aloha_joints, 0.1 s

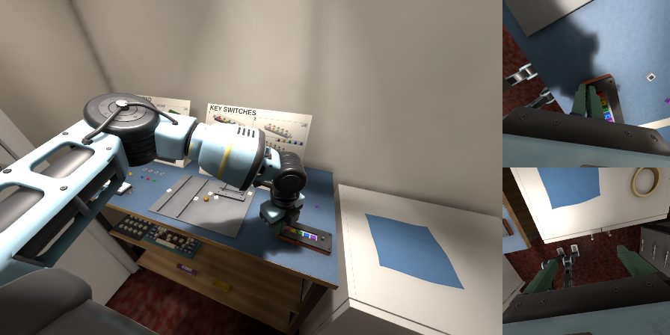R joints -3 114 41 115 -68 89 -141, 415 -377 200, 0 0 -100, 0 -100 0, 110. L joints 130 15 -114 95 102 -69 128, 490 43 35, 0 0 -100, 80 -60 0, 5. Torso joints 409. Base. Camera 195 28 469, 76 25 -60, 32 -95 0
[2.270, 0.267, -1.986, 1.655, 1.785, -1.212, 2.232, 0.05, -0.057, 1.985, 0.715, 2.009, -1.182, 1.556, -2.463, 1.00, 0.409, 0.000, 0.000, 0.000]

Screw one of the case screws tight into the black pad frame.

[2.248, 0.275, -1.963, 1.655, 1.762, -1.231, 1.760, 0.00, -0.060, 1.985, 0.714, 2.010, -1.183, 1.554, -2.462, 1.00, 0.410, 0.000, 0.000, 0.000]
